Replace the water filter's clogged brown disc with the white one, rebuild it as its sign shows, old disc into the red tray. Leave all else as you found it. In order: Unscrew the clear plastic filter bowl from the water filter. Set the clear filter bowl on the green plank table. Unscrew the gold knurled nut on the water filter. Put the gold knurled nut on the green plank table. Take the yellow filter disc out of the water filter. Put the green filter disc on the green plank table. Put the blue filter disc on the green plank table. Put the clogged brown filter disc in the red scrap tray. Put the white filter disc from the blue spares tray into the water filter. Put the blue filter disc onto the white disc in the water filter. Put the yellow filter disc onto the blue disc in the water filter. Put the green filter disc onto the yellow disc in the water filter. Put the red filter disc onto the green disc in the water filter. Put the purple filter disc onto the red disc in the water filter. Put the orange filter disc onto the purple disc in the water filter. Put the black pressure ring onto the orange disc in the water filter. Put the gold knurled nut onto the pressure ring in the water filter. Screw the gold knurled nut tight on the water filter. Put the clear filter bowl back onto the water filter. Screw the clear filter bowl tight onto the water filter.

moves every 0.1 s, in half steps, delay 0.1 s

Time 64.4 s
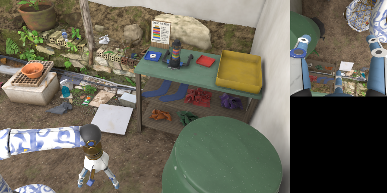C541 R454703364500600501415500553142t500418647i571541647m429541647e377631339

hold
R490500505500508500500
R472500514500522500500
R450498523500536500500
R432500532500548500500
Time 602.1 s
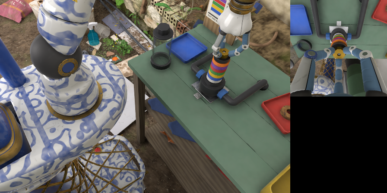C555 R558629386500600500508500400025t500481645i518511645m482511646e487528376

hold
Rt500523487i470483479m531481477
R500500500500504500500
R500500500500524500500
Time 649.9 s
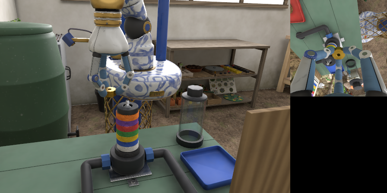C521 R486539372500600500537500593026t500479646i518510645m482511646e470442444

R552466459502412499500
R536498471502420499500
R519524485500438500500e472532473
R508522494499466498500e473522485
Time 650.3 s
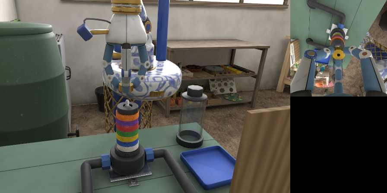C521 R494538366500600500480499598026t500479646i518510645m481510645e467448437

R500508500499488498500
hold
hold
R502508499
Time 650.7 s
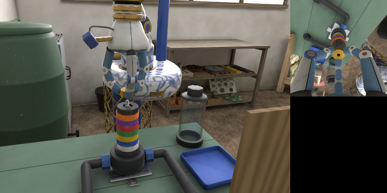C521 R494539366500600500474500597026t500479646i518510645m481510645e465449437

R503516501
R501518502
R498514501
R500508500
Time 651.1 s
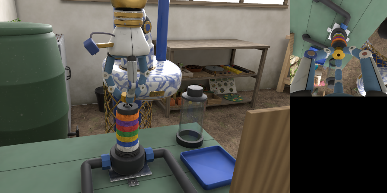C521 R495542366500600500475500597026t500479646i518510645m481510645e465450436

hold
hold
R498502501
R497500499
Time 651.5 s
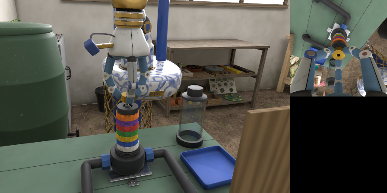C521 R495542366500600500475500597026t500479646i517510645m481510645e465450436

R497500499
R496502501t500519490i479487487
R497504499
R500504500
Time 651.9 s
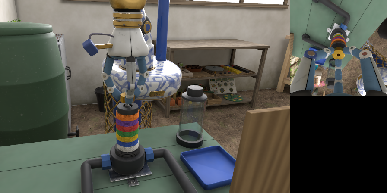C521 R494543366500600500475500597026t500479646i518510645m481510645e465450436

R500502500
hold
hold
R500506500t500521489i476486485m526484483
R500510500500508500500t500522488m527484482
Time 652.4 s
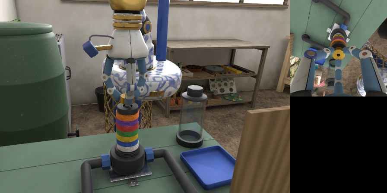C521 R494544366500600500475500597025t500479646i518510645m481510645e464450436

R500508500500548500500i475485484
R500502500498590501500
R500502500498608501500
R500502500500614500500
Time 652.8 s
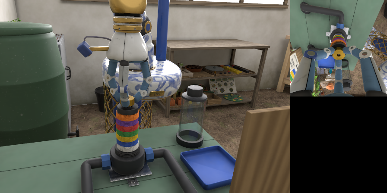C521 R494545366500600500529500596025t500480645i518510645m482511645e469448436

R500502500499614498500
R502500499498614501500
R502500499498614501500
R502500499500614500500
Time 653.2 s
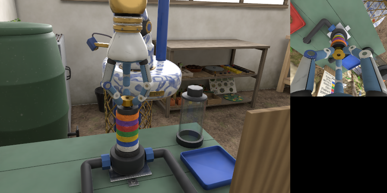C521 R494545366500600500591500541025t500480645i519510645m482511645e476445437

R502500499499614498500
R502500499497612499500
R502500499498614501500i473487484m525482483
R501500497500614500500
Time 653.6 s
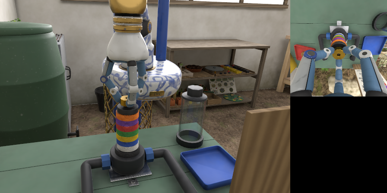C521 R494545366500600500591500458025t500480645i518509645m482511645e483443437

R501500497499612498500
R501500497497612499500
R501500497498612501500
R502500499500614500500
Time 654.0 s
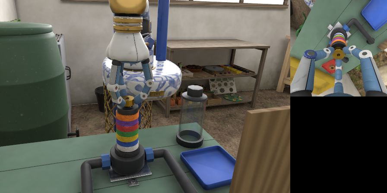C521 R494545366500600500529500404025t500479645i518510645m482510645e488443437

R502500499499614498500e514500500
R499500498497614499500
R500500500498614501500
R500500500500614500500
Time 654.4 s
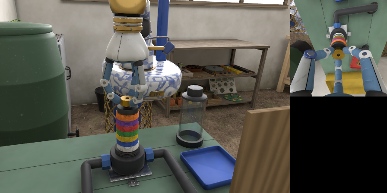C521 R494545366500600500446500416025t500480645i517510645m481510645e492443437

R500500500500612500500
R500500500498612501500
R500500500498612501500
R500500500497612499500
